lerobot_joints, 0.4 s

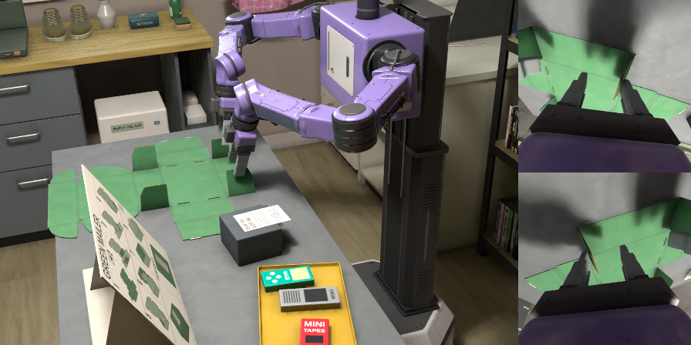R joints 82 41 91 116 -78 -89 105, 457 -51 76, 18 22 -96, 3 97 22, 54. L joints 84 51 90 119 -76 -85 92, 463 109 77, 17 -22 -96, 3 97 -22, 61. Torso joints 722. Base. Camera 808 1725 923, -21 -86 -47, -96 27 -5
{"right_j1.pos": 81.7, "right_j2.pos": 40.5, "right_j3.pos": 91.5, "right_j4.pos": 115.9, "right_j5.pos": -78.3, "right_j6.pos": -88.8, "right_j7.pos": 105.4, "right_grip.pos": 57, "left_j1.pos": 83.5, "left_j2.pos": 51.2, "left_j3.pos": 90.1, "left_j4.pos": 118.7, "left_j5.pos": -75.5, "left_j6.pos": -85.3, "left_j7.pos": 92.3, "left_grip.pos": 65, "t1.pos": 722.2, "forward.pos": 0.0, "left.pos": 0.0, "turn_left.pos": 0.0}

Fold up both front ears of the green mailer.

{"right_j1.pos": 75.9, "right_j2.pos": 37.0, "right_j3.pos": 91.1, "right_j4.pos": 112.8, "right_j5.pos": -86.4, "right_j6.pos": -81.8, "right_j7.pos": 104.1, "right_grip.pos": 43, "left_j1.pos": 78.1, "left_j2.pos": 48.8, "left_j3.pos": 88.9, "left_j4.pos": 116.6, "left_j5.pos": -82.8, "left_j6.pos": -76.7, "left_j7.pos": 90.3, "left_grip.pos": 42, "t1.pos": 722.1, "forward.pos": 0.0, "left.pos": 0.0, "turn_left.pos": 0.0}
